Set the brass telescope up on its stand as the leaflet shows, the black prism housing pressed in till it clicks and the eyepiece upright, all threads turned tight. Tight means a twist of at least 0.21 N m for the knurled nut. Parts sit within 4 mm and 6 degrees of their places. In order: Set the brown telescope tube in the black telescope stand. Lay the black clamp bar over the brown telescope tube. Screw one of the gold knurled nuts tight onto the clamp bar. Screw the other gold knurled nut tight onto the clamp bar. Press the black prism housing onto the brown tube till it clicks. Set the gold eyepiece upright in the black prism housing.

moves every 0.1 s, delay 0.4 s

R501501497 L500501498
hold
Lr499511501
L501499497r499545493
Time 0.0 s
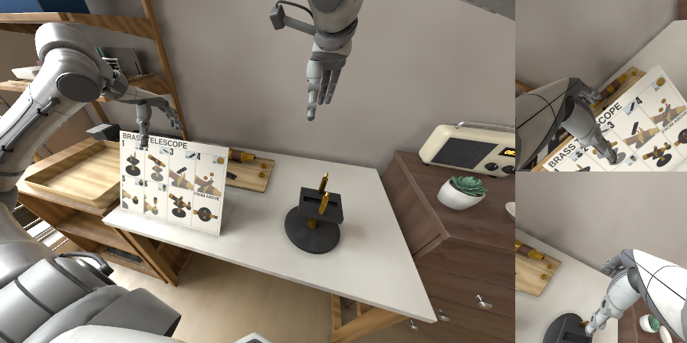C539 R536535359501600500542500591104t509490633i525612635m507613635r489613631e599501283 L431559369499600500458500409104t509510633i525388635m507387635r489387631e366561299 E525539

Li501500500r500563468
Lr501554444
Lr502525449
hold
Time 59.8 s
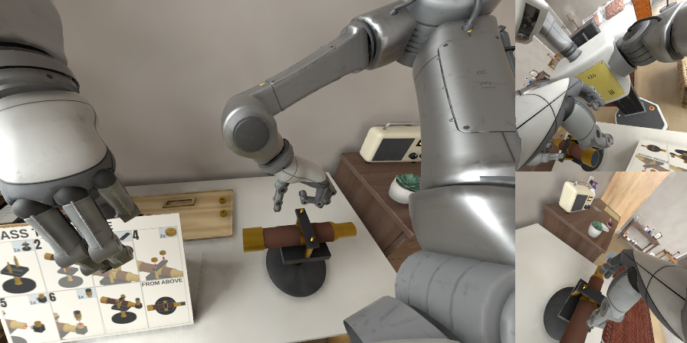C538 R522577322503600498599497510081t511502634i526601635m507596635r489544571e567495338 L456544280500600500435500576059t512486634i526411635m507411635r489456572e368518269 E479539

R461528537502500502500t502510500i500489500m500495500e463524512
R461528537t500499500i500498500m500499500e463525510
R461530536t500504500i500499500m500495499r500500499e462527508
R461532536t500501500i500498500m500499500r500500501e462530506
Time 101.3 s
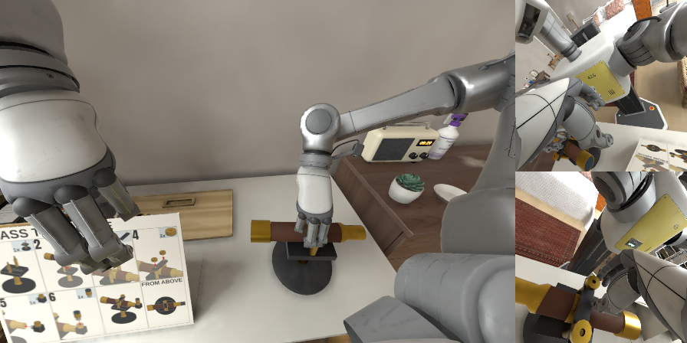C539 R531587307501600500479500402033t515527634i526577636m507575635r489544571e611509323 L456544280500600500435500576059t512486634i526411635m507411635r489456572e368518269 E479539

R508498490
R518497483499501500500
R530498485
R536499492
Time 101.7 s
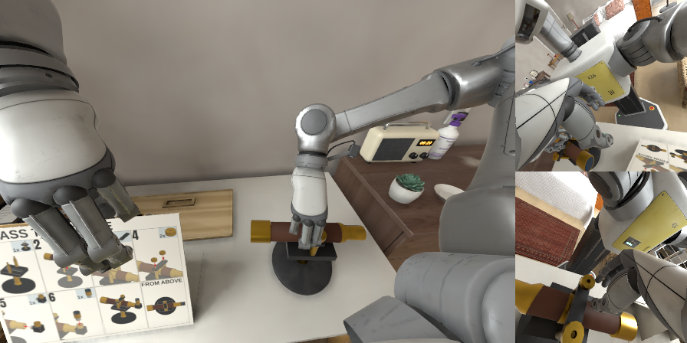C539 R529587306500600501479501402031t515527634i526574635m507575635r489544571e610508324 L456544280500600500435500576059t512486634i526411635m507411635r489456572e367518269 E479539

R528500503500501500500
R510500513
R486500517
R468499515
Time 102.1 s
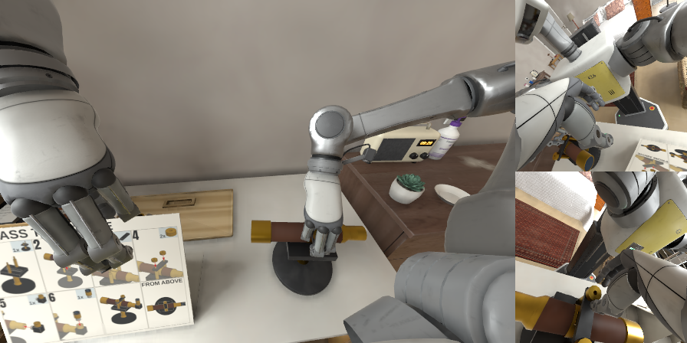C539 R537587302500600500478500402037t514521635i525574635m507575635r489544571e618511317 L456544280500600500435500576059t512486634i526411635m507411635r489456572e368518269 E479539

R464499505500501499500e466486530
R470500496m499492498e472488522
R490499486501502501500m500498499
R512499480
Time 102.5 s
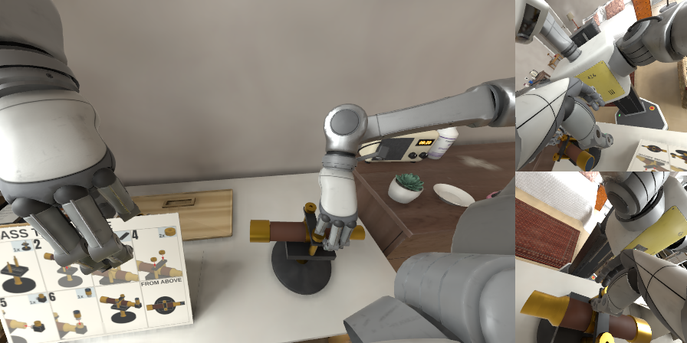C538 R539587306500600499477499403034t515527634i525574635m508581637r489544571e618512318 L456544280500600500435500576059t512486634i526411635m507411635r489456572e367518270 E479539

R531499483
R537499491
R528500502499501500500
R510500513
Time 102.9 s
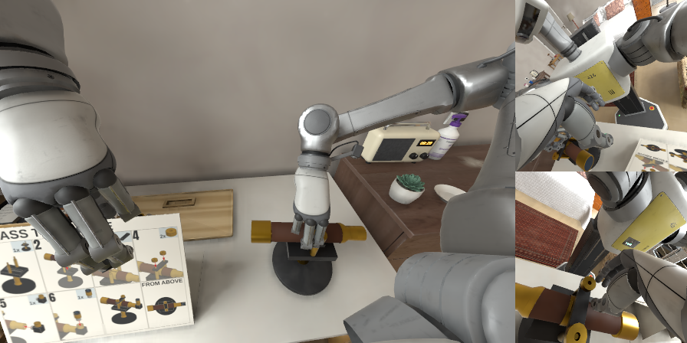C539 R532587303500600500475500403031t515527634i526574635m507574635r489544571e616510319 L456545280500600500435500576059t512486634i526411635m507411635r489456572e368518269 E479539

R486500518500501499500
R468499516
R464499506e466485530
R470499496501501500500m499492499
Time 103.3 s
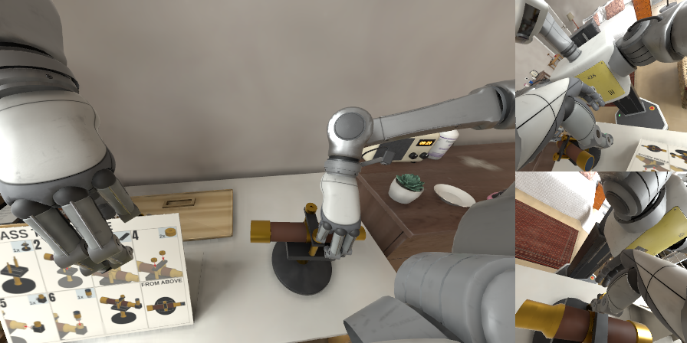C538 R543587303499600500474499403032t515526634i526574635m507574635r489544571e625514311 L456544280500600500435500576059t512486634i526411635m507411635r489456572e367518270 E479539

R490499487i499494499m500498500
R512499480500501501500
R530499482500502501500
R536499490m500501500
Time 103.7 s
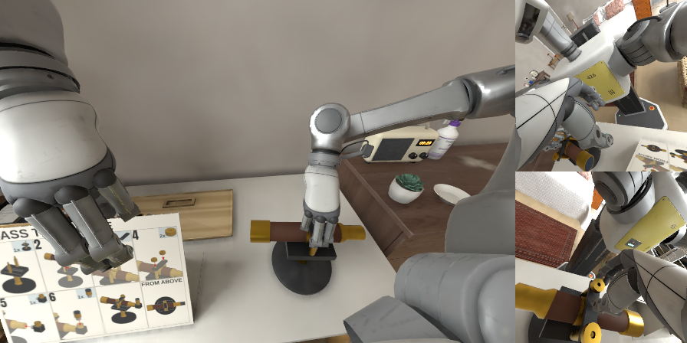C539 R532587307500600499474499403034t515527634i526578636m507575635r489544571e613509322 L456545280500600500435500576059t512486634i526411635m507411635r489456572e368518269 E479539

R527500502
R510500513
R487500518500501499500
R469499516
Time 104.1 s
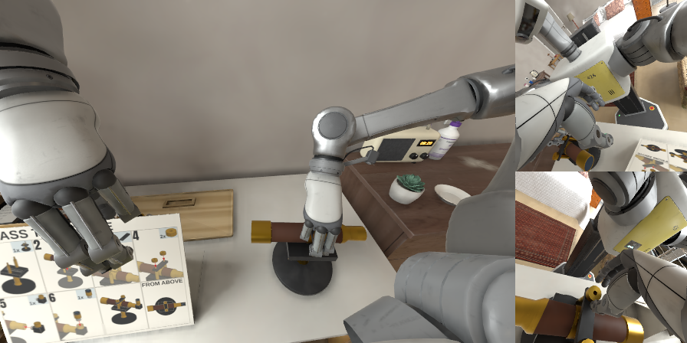C539 R539587301499600500472500404037t514522635i526574635m507574635r489544571e624513312 L456544280500600500435500576059t512486634i526411635m507411635r489456572e368518269 E479539

R465499507e466485530
R470500497501501500500i499498500m499492498
R490499487i498494499m499497499
R511499480500501501500m500499500
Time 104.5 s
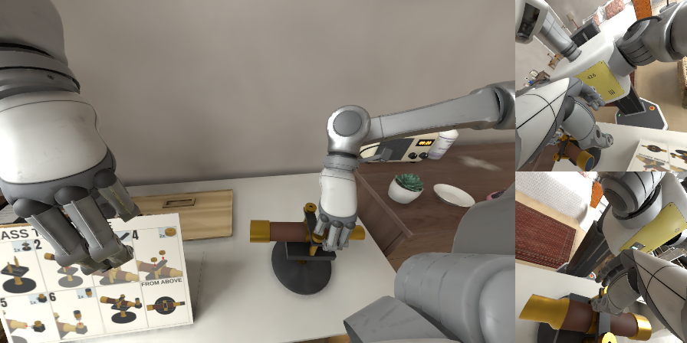C538 R539587306499600499471499404035t515527634i526574635m508581637r489544571e619512316 L456544280500600500435500576059t512486634i526411635m507411635r489456572e367518270 E479539

R529499482
R536499489500501500500
R528500500500501500500i500501500m500501500
R511500512500501500500
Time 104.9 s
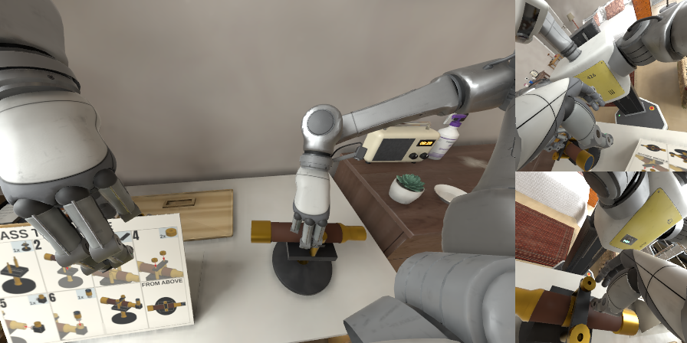C539 R532587304500600500471500404031t515527634i525574635m507574635r489544571e617510318 L456545280500600500435500576059t512486634i526411635m507411635r489456572e368518269 E479539

R488500518500501499500
R470500517
R464499508500501499500m499497500e465485532
R470499498i500498500m499492499
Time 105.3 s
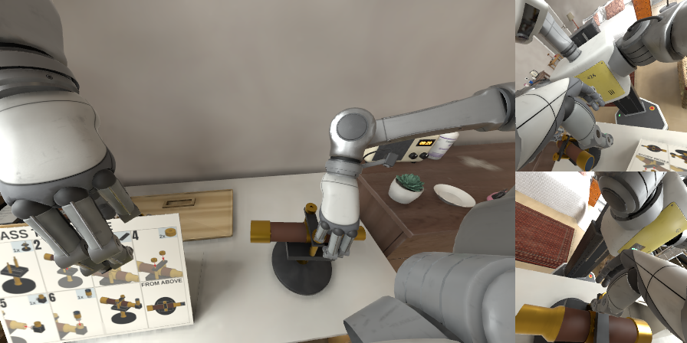C538 R542587301499600500469500405032t515526634i525574635m507574635r489544571e626515309 L456544280500600500435500576059t512486634i526411635m507411635r489456572e367518269 E479539

R490499487i499493499m500497499
R511499479501501501500i500498500m500500499
R529499481m500501500
R536499488500501501500
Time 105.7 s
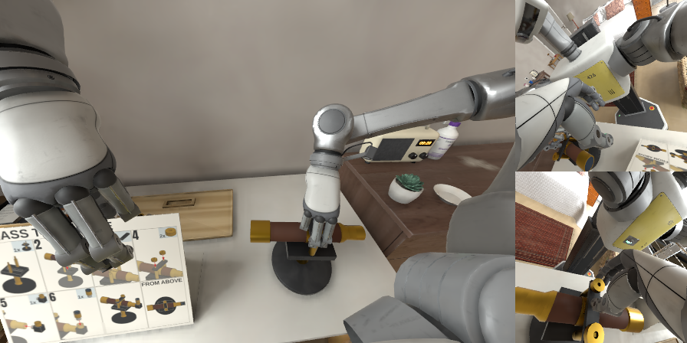C538 R534587307500600499468499405036t515527634i526580636m507577636r489544571e617511319 L456545280500600500435500576059t512486634i526411635m507411635r489456572e367518269 E479539

R528500500499501500500
R511500512
R488500519500501499500
R470499518e469486531
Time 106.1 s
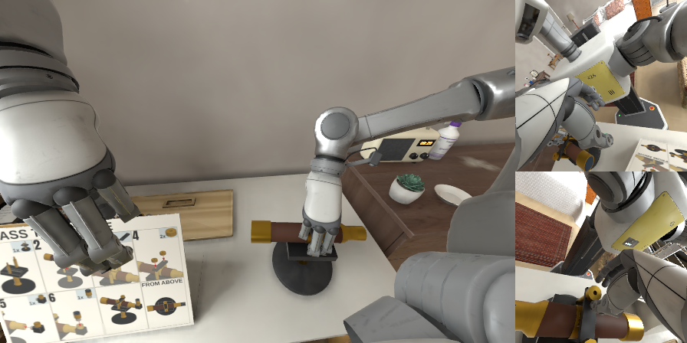C539 R536587302500600501467500406037t514521635i525574635m507574635r489544571e621512315 L456544280500600500435500576059t512486634i526411635m507411635r489456572e368518269 E479539

R465499509e467484531
R470500499501502500500m499492498
R489499487i498493499m500498499
R510499479i500498500
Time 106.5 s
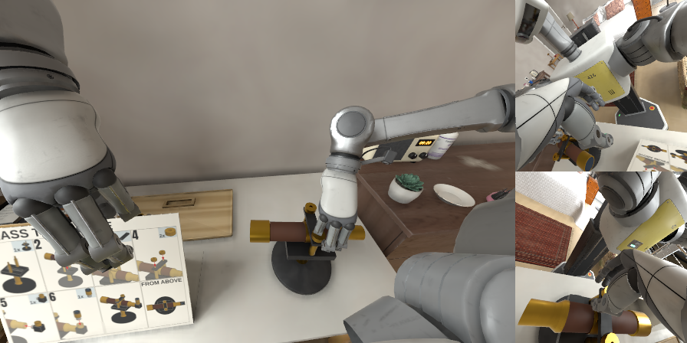C538 R540588306499600499466499406035t515527634i526574635m508581637r489544571e621512315 L456544280500600500435500576059t512486634i526411635m507411635r489456572e367518270 E479539

R528499480
R535499487500501501500i500501500
R528500499
R512500512500501499500
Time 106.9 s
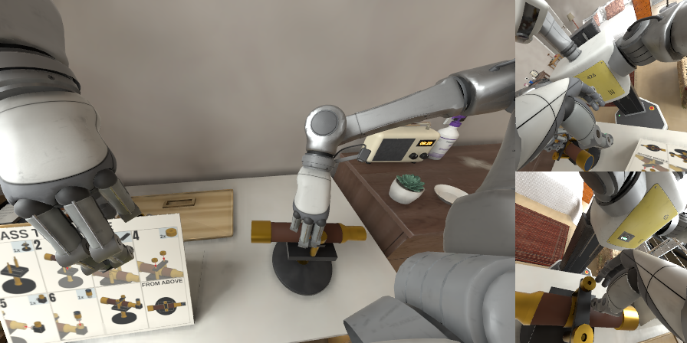C539 R531588305501600500465500406031t515527634i525574635m507574635r489544571e616510319 L456545280500600500435500576059t512486634i526411635m507411635r489456572e368518269 E479539

R489499519
R471499519499501499500
R465500510m499497500
R468500502m499492499
